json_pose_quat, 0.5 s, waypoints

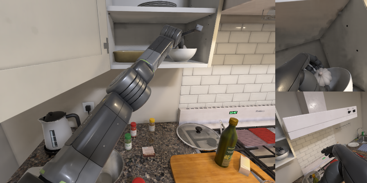R 428 -207 696, 32 78 -54, 94 -20 26, 96, tips 15 -12 123, 21 106 124, 4 106 125, -13 107 122, -28 104 102. L 780 343 598, 76 2 -65, -58 -41 -70, 47, tips 15 -15 124, 21 -76 125, 4 -77 125, -12 -70 122, -28 -72 109. Head 40 20. Camera 65 59 612, 72 60 -34, 64 -77 0
{"right": {"position": [0.428, -0.207, 0.696], "rotation": [0.201, -0.640, -0.600, -0.436], "gripper": 0.096, "thumb": [0.015, -0.012, 0.123], "index": [0.021, 0.106, 0.124], "middle": [0.004, 0.106, 0.125], "ring": [-0.013, 0.107, 0.122], "little": [-0.028, 0.104, 0.102]}, "left": {"position": [0.780, 0.343, 0.598], "rotation": [0.237, -0.764, 0.489, -0.346], "gripper": 0.047, "thumb": [0.015, -0.015, 0.124], "index": [0.021, -0.076, 0.125], "middle": [0.004, -0.077, 0.125], "ring": [-0.012, -0.070, 0.122], "little": [-0.028, -0.072, 0.109]}, "head": [0.697, 0.347]}

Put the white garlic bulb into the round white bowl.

{"right": {"position": [0.428, -0.206, 0.696]}, "left": {"position": [0.783, 0.346, 0.577], "rotation": [0.248, -0.767, 0.502, -0.314], "gripper": 0.032, "thumb": [0.016, -0.037, 0.120], "index": [0.021, -0.063, 0.123], "middle": [0.004, -0.071, 0.124], "ring": [-0.012, -0.071, 0.122]}}
